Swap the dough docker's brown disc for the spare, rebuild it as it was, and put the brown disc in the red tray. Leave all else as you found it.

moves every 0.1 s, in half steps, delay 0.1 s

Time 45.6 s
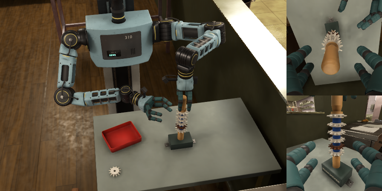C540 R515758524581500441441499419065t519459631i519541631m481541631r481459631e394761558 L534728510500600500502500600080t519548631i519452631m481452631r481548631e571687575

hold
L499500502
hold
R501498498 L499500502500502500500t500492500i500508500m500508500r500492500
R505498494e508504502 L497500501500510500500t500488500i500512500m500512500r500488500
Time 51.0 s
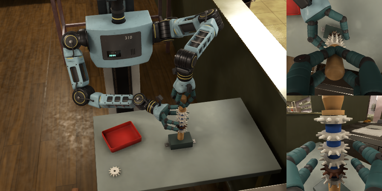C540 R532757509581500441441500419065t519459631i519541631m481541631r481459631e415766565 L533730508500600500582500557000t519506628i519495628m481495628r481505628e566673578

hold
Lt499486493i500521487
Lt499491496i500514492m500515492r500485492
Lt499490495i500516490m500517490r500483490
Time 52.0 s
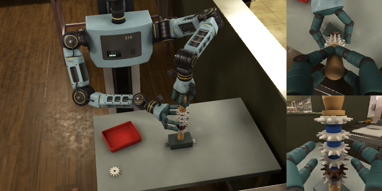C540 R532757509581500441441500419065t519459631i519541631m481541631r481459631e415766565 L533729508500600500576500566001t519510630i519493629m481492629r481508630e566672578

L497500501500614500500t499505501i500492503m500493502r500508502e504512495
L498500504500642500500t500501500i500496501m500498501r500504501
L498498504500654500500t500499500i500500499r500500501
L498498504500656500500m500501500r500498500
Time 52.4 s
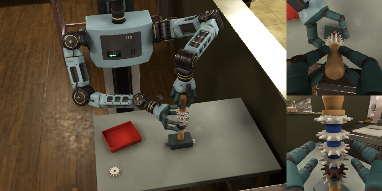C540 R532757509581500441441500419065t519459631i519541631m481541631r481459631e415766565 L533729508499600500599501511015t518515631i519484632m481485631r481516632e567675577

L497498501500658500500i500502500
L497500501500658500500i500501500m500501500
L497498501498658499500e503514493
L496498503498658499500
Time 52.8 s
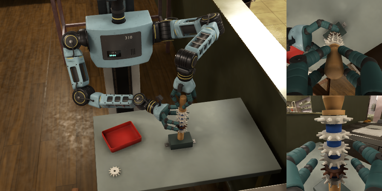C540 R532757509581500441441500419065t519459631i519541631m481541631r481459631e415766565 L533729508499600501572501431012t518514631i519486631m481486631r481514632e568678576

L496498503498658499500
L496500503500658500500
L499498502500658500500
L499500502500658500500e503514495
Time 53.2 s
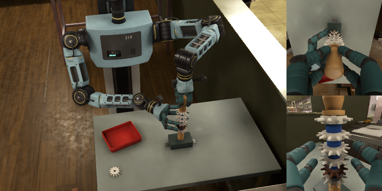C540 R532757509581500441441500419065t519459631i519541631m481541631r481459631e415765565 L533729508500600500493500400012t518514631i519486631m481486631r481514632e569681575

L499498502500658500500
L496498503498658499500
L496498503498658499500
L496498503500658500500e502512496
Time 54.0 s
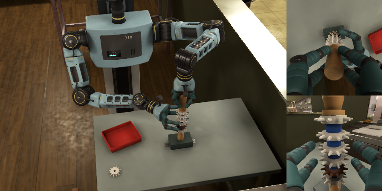C540 R532757509581500441441500419065t519459631i519541631m481541631r481459631e415766565 L533729508500600500403500525012t518514631i519486631m481486631r481514632e570685574

L498498504500660500500
L498498504500660500500
L498498504500658500500
L497498501500658500500e500510496
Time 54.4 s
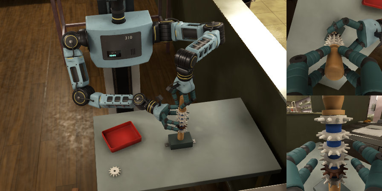C540 R532757509581500441441500419065t519459631i519541631m481541631r481459631e415766565 L533729508500600500458500591012t518514631i519486631m481486631r481514632e571687574

L497500501500644500500
L497498501500600500500
hold
hold
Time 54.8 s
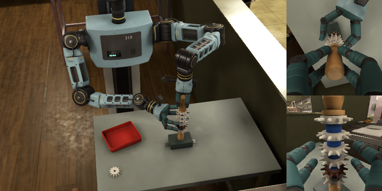C540 R532757509581500441441500419065t519459631i519541631m481541631r481459631e415766565 L533729508499600500529500596012t518514631i519486631m481486631r481514632e571688574

hold
hold
Lt500497500i500502500m500503500r500496500
Lt500495500i500505500m500506500r500494500
L497498501500498500500t500495500r500494500
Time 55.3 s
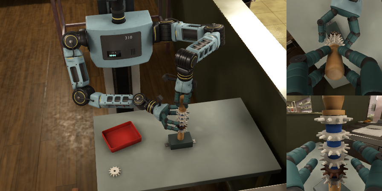C540 R532757509581500441441500419065t519459631i519541631m481541631r481459631e415766565 L533729508499600500533500594009t518512631i519487631m481488631r481512632e571688574

L497498501500490500500t500494499i500505500m500506499
L497498501500448500500t500494499i500505500m500506499r500499499
L497500501500400500500t500495498i500505498m500507497r500492497
L497498501500364500500t500490495i500514493m500515493r500483492e497490501
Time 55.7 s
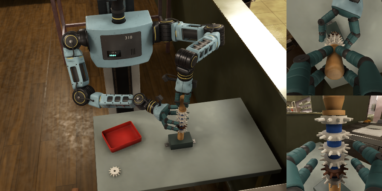C540 R532757509581500441441500419065t519459631i519541631m481541631r481459631e415766565 L533729508499600500520500598002t519509632i519491632m481491632r481510632e571688574

L496498503500348500500t500485492i500521488m500523487r500475487
L496498503500342500500t500485492i500521488m500523487r500475486
L497496501500340500500r500477487e495484502
L497496501500340500500
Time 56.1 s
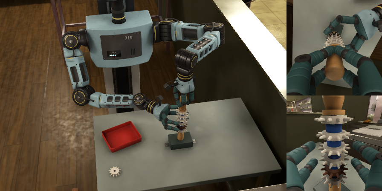C540 R532757509581500441441500419065t519459631i519541631m481541631r481459631e415766565 L533730508499600500441500581000t519506630i519494630m481494631r481506631e570686574

L497496501501340498500
L497496501501340498500
L497496501499338497500
L497496501498338499500e495484502
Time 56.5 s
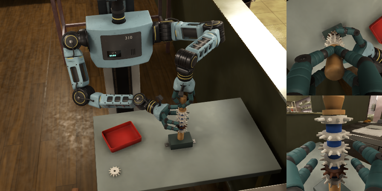C540 R532757509581500441441500419065t519459631i519541631m481541631r481459631e415766565 L533729508500600501400500505000t519506630i519494630m481494631r481506631e570684574

L497496501498340499500
L497496501500340500500
L497496501500340500500
L497496501500340500500e493482501
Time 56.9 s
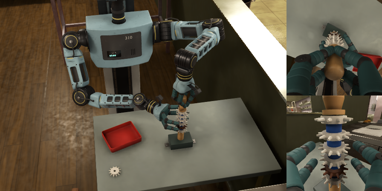C540 R532757509581500441441500419065t519459631i519541631m481541631r481459631e415766565 L533729508500600500433500426000t519506630i519494630m481494631r481505631e569682575

L497496501498340499500
L497496501500340500500
L497496501500340500500
L497496501500338500500e490480502
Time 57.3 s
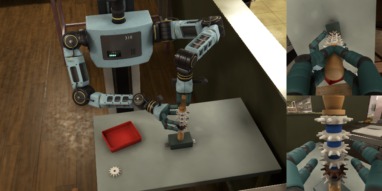C540 R532757509581500441441500419065t519459631i519541631m481541631r481459631e415766565 L533729508500600500515500401000t519506630i519494630m481494631r481505631e569680576

L497496501501338498500
L497496501501340498500
L497496501500340500500
R497498501 L497496501500340500500
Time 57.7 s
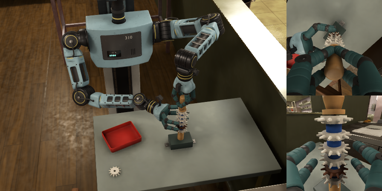C540 R532757509581500441441500419065t519459631i519541631m481541631r481459631e415766565 L533729508500600500587500450000t519506630i519494630m481494631r481505631e567677577

L497496501500340500500e489478504
L497496501500340500500
L497496501500348500500
L497496501500388500500
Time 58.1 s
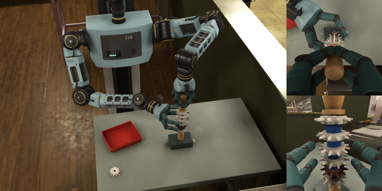C540 R532757509581500441441500419065t519459631i519541631m481541631r481459631e415765565 L533729508500600500593500536000t519506630i519494630m481494631r481505631e566673577

hold
hold
hold
hold
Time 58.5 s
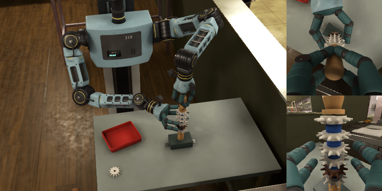C540 R532757509581500441441500419065t519459631i519541631m481541631r481459631e415765565 L533729508499600500574500568000t519506630i519494630m481494631r481505631e566672578

L497496501500500500500
hold
Rt500512500i500488500m500488500r500512500 Lt499489495i500517491m500519489r500481489
L496496503500504500500t499496498i500508496m500509495r500491495
Rt500512500i500488500m500488500r500512500 L496496503500508500500t499504500i500496500m500497499r500503499
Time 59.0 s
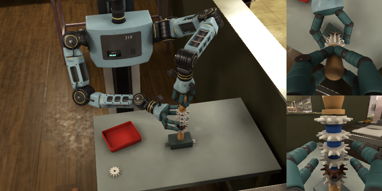C540 R532757509581500441441500419050t519467631i519534631m481534631r481466631e415765565 L533729508499600500573500568000t519506630i519494630m481494631r481506631e566672578

Rt500502500i500488500m500488500r500512500 L496496503500516500500t500507501i500492501m500493500r500508500
Rt500498500i500501500m500488500r500512500 L496496503500542500500t500507501i500492501m500493500r500508500
Rm500488500r500512500 L496496503500586500500t500507502i500492502m500493501r500507501
Rt500504499i500495499m500497499r500503499 L498498504500624500500i500495501m500497501r500506501e503514493
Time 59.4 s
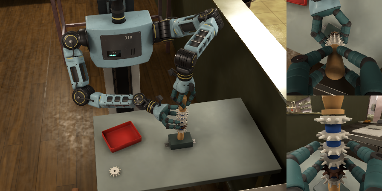C540 R532757509581500441441500419049t519467631i519532632m481522631r481477632e415765565 L533729508499600500585500552011t519514631i519487631m481487631r481513631e566673578

Rt500511498i500484497m500491496r500510496 L499500502498646499500t500501500i500499500r500503500
Rt500516496i500475493m500482492r500518492 L499500502498654499500t500499500i500501500m500501500r500499500
Rt500516496i500474492m500479491r500521491 L497500501500656500500m500501500
Rt500517496i500474491 L497498501500658500500
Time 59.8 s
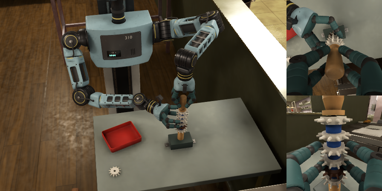C540 R532757509581500441441500419042t519471630i519529631m481518629r481482630e415765565 L533729508499600500596501472012t519514631i519486631m481486631r481515631e567676577

Ri500474492m500483493r500518493 L497500501500658500500
Rm500483494 L499498502500658500500e503514495
L499498502498658499500
L499498502498658499500
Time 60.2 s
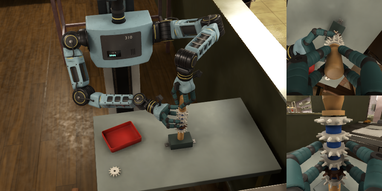C540 R532757509581500441441500419041t519471630i519528631m481517630r481482630e415766565 L533729508500600501540501408012t519514632i519486631m481486631r481514631e568679576

L496500503498658499500
L497498501500658500500
L497500501500658500500e503512495
L499498502500658500500
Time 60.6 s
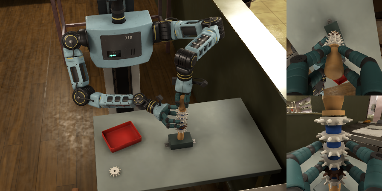C540 R532757509581500441441500419041t519471630i519528631m481517630r481482630e415766565 L533729508500600500455500411012t519514632i519486631m481487631r481514631e569682575

L499498502498658499500
L498498504498658499500
L496498503500658500500
L497500501500658500500e500512496
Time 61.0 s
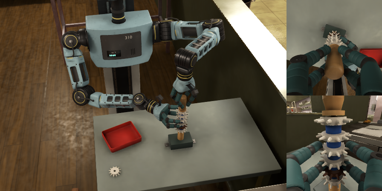C540 R532757509581500441441500419041t519471630i519528631m481517630r481482630e415765565 L533729509500600500403500478012t519514632i519486631m481487631r481514631e570684575

L497500501500658500500
L497498501500658500500
L499498502500658500500
L499498502500658500500e502510496
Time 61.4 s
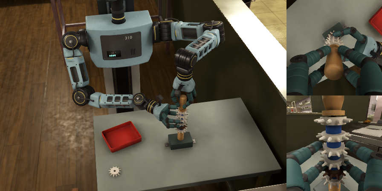C540 R532757509581500441441500419041t519471630i519528631m481517630r481482630e415766565 L533729508500600500421500561012t519514632i519486631m481487631r481514631e570686574

Rm500484494r500517494 L497500501500658500500
L497498501500658500500
L496500503500658500500
L499500502500632500500
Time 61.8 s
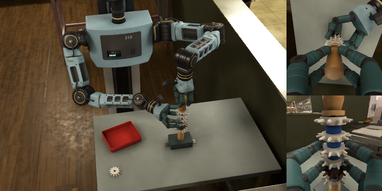C540 R532757509581500441441500419041t519471630i519528631m481517630r481482630e415765565 L533729508500600500496500600012t519514632i519486631m481487631r481514631e571688574

L499500502500584500500
L497498501500540500500
hold
hold
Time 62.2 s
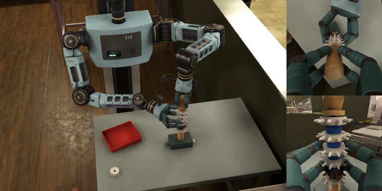C540 R532757509581500441441500419041t519471630i519528631m481517630r481482630e415765565 L533729508499600500533500595012t519514632i519486631m481487631r481514631e571689573

hold
R497500501 Lt500494500i500505500m500505500r500495500
Re504504506 L499498502500498500500
Lt500494500i500505500m500505500r500495500
L499498502500488500500t500494500i500505500m500501500r500494500
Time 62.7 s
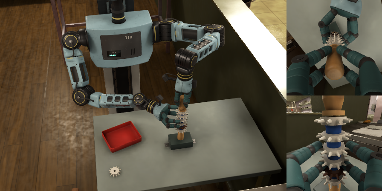C540 R532757509581500441441500419041t519471630i519528631m481517630r481482630e416766566 L533729508499600500532500595003t519509632i519490631m481489632r481511631e571689573

L497500501500448500500i500506499r500494499e497490501
L497500501500400500500t500495498i500505498m500506498r500495498
L497500501500364500500t500490495i500513494m500516494r500487494
L497498501500348500500t499485492i500520489m500522489r500480489
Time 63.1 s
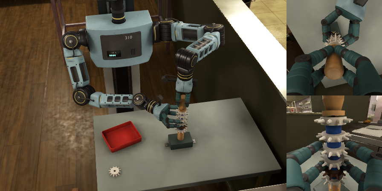C540 R532757509581500441441500419041t519472630i519528631m481517630r481482630e416766566 L533729508499600500501500600000t519506632i519492631m481490632r481508631e571688574

L497498501501342498500t499484491i500523487m500525487r500477487e496486503
L496498503501340498500m500523487
L497498501499340497500
L497496501498340499500
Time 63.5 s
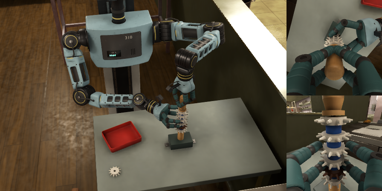C540 R532757509581500441441500419041t519472630i519528631m481517630r481482630e416766566 L533729508500600500424500565000t519505631i519494631m481494631r481506631e570686574

Ri501474491m501484494r501516494 L497496501498340499500e496488503
L497496501500340500500
L497496501500340500500
L497496501500340500500e494482504
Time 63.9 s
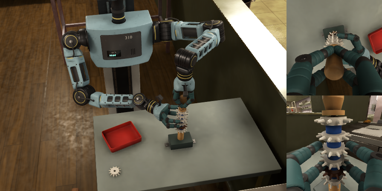C540 R532757509581500441441500419040t519472630i519528631m481517630r481482630e416766566 L533729508500600500402500483000t519505631i519494631m481494631r481506631e570684575

L497496501500340500500
L497496501500340500500
L496496503500338500500
L496496503500338500500
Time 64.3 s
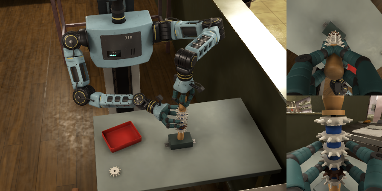C540 R532757509581500441441500419040t519472630i519528631m481517630r481482630e416766566 L533729508500600500451500413000t519505631i519494631m481494631r481506631e569681575

L496496503501340498500e492482503
L496496503501340498500
Ri501474491m501485494r501516494 L497496501501340498500
L497496501500340500500
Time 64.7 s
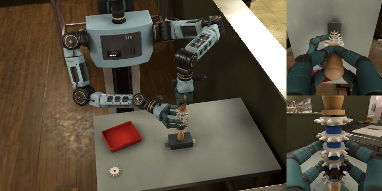C540 R532757509581500441441500419040t519472630i519528631m481517630r481482630e416766566 L533729508500600501538500407000t519505631i519494631m481494631r481506631e568679576

L497496501500340500500e491480505
L496496503500340500500
Ri501474491m501485495r501516495 L496496503500340500500
L497496501500340500500
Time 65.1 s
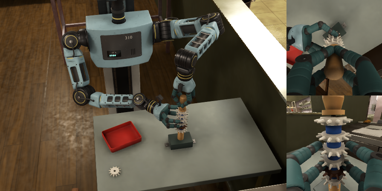C540 R532757509581500441441500419040t519472630i519528631m481517630r481482630e416766566 L533729508500600500596500471000t519505631i519494631m481494631r481506631e567676577

L497496501500340500500e488478506
L497496501500348500500
L496496503500388500500
hold
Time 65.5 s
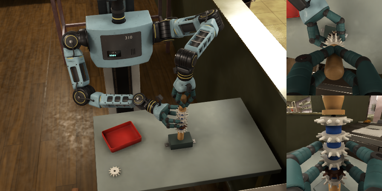C540 R532757509581500441441500419040t519472630i519528631m481517630r481482630e416766566 L533729508499600500584500554000t519505631i519494631m481494631r481506631e566672578

Rt499516496i501474491m501485494r501516494
Lt499486493i500520489m500519489r500481489
Lt499485492i500522488m500521488r500479488
R497500501i501474491m501485494r501516494
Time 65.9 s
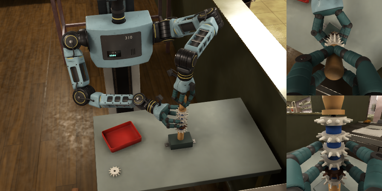C540 R532757509581500441441500419040t519471630i519528631m481517630r481482630e416766566 L533729508499600500573500568000t519505631i519494631m481494631r481506631e566672578

Ri501474491m501485494r501516494 Lt499487493i500519489m500519489r500481489
Ri501474491m501485494r501516494 L497498501500502500500t500495497i500509495m500509495r500491495
Ri501474491m501485494r501516494 L497498501500508500500t500505499i500497499m500497499r500503499
Ri501474491m501485494r501516494 L497498501500514500500t499508500i500493500m500493500r500507500
Ri501474491m501485494r501516494 L497496501500542500500t499508501i500492501m500492501r500507501
Ri501474491m501485495r501516494 L499496502498584499500t499507501i500492501m500492501r500506501
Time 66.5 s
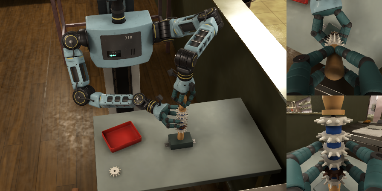C540 R532757509581500441441500419040t519471630i519528631m481517630r481482630e416766566 L533729508499600500579501562006t519512631i519489630m481489631r481511631e566673578

Ri501474491m501485495r501516494 L499498502500624500500m500496501r500505501
Ri501474491m501485495r501516494 L499500502500646500500t500501500i500499500m500499500r500502500
Ri501474491m501485494r501516494 L497500501500654500500t500499500i500501500m500501500r500499500e504516491
Ri501474491m501485494r501516494 L497500501498656499500
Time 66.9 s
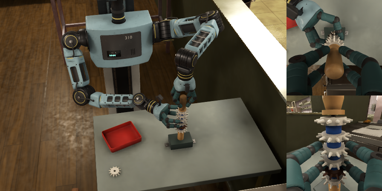C540 R532757509581500441441500419040t519471630i519528631m481517630r481482630e416766566 L533729508499600500600501494014t518515631i519485631m481485631r481515631e567676577

Ri501474491m501485494r501516494 L496500503498658499500
Ri501474491m501485494r501516494 L498498504498658499500t500499500m500501500
Ri501474491m501485494r501516494 L499498502501658498500
Ri501474491m501485495r501516495 L497498501500658500500
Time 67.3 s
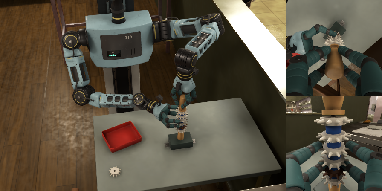C540 R532757509581500441441500419040t519471630i519528631m481517630r481482630e416766566 L533729508500600500559500419012t518514631i519486631m481486631r481513631e568678576

Ri501474491m501485495r501515495 L497500501500658500500e501514494
Ri501474491m501485495r501515495 L497500501500658500500
Ri501474491m501485494r501516494 L499500502498658499500
Ri501474491m501485494r501516494 L499498502498658499500
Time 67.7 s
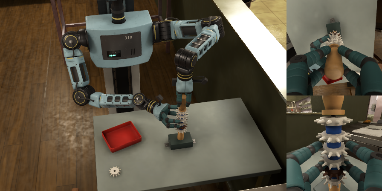C540 R532757509581500441441500419040t519471630i519528631m481517630r481482631e416766566 L533729508500600500476500403011t518513631i519486631m481487631r481513631e569681575

Ri501474491m501485494r501516494 L499498502500658500500
Ri501474491m501485494r501515494 L497498501500658500500e501510494
Ri501474491m501485494r501515494 L497498501500658500500
Ri501474491m501485494r501515494 L497500501500658500500
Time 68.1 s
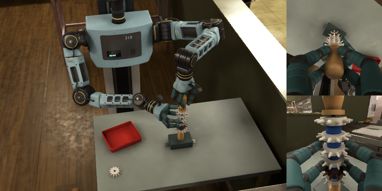C540 R532757509581500441441500419040t519471630i519528631m481517630r481482631e416766566 L533729508500600500410500457011t518513631i519486631m481487631r481513631e569683575

Ri501474491m501485494r501515494 L499500502500658500500
Ri501474490m501485494r501515494 L499500502500658500500
Ri501473490m501485494r501515494 L499498502500658500500e502510496
Ri501474490m501485494r501515494 L497498501500658500500
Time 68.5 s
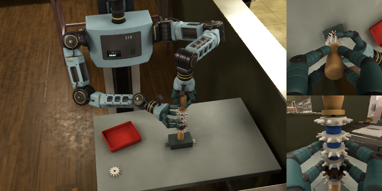C540 R532757509581500441441500419040t519471630i519528630m481517630r481482631e416766566 L533729508500600500409500542011t518513631i519486631m481487631r481513631e570686574

Ri501474491m501486495r501515495 L496498503500658500500
Ri501474491m501486495r501515494 L496500503500658500500
Ri501474491m501486495r501515494 L497500501500658500500e501510498
Ri501474491m501486495r501515494 L497500501500658500500
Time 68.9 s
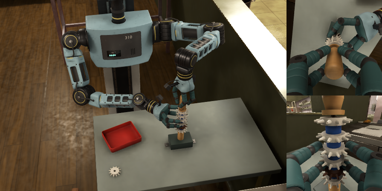C540 R532757509581500441441500419040t519471630i519528630m481517630r481482631e416766566 L533729508500600500474500597011t518513631i519486631m481487631r481513631e571687574

Ri501474491m501486495r501515495 L497498501500630500500
Ri501474491m501486495r501515495 L497498501500584500500
Ri501474491m501486495r501515495 L499498502
Ri501474491m501486495r501516494
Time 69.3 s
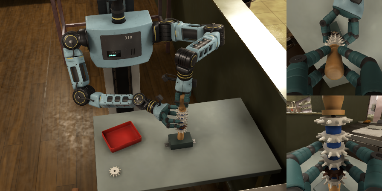C540 R532757509581500441441500419040t519471630i519528630m481517630r481482631e416766566 L533729508500600500531500595011t518513631i519486631m481487631r481513631e571688574

Ri501474491m501486495r501516494
Ri501474491m501486495r501516494
Ri501474491m501486495r501516494 Lt500495500i500505500m500505500r500495500
Ri501474491m501486495r501516494
Ri501474491m501486495r501516494 Lt500495500i500505500m500505500r500495500
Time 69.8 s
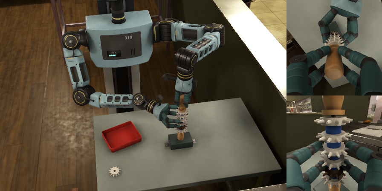C540 R532757509581500441441500419040t519471630i519528630m481517630r481482631e416766566 L533729508500600500532500595007t518511631i519488631m481488631r481512631e571688574

Ri501474491m501486495r501515494 L497500501500498500500t500494500i500505500m500505500r500494500
Ri501474491m501486495r501515494 L497500501500488500500i500506500m500506500
Ri501474491m501486495r501515494 L497500501500448500500t500497499i500502499m500503499r500497499
Ri501474491m501486495r501515495 L497500501500402500500t500491496i500512495m500513495r500488495
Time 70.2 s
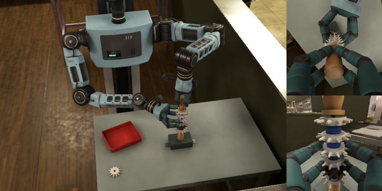C540 R532757509581500441441500419040t519471630i519528630m481517630r481482631e416766566 L533728509500600500529500596002t518508632i519491632m481491633r481509632e571688574

Ri501474491m501486495r501515495 L497500501500364500500t500485493i500520490m500521490r500479490e497490501
Ri501474491m501486495r501515495 L497500501500348500500t500482491i500525487m500526486r500475486
Ri501474491m501486495r501515494 L497498501500342500500i500523487
Ri501474491m501486495r501515494 L497498501500340500500e495484502
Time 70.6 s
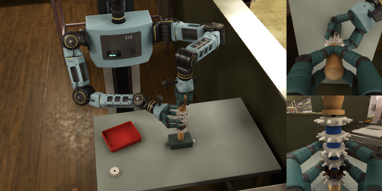C540 R532757509581500441441500419040t519471630i519528630m481517630r481482631e416766566 L533729508500600500459500591000t519505631i519494631m481493632r481506631e570687574

Ri501474491m501486495r501515494 L497498501500340500500
Ri501474491m501486495r501515495 L497498501500340500500
Ri501474491m501486495r501515495 L497498501500340500500
Ri501474491m501486495r501515495 L497498501500340500500
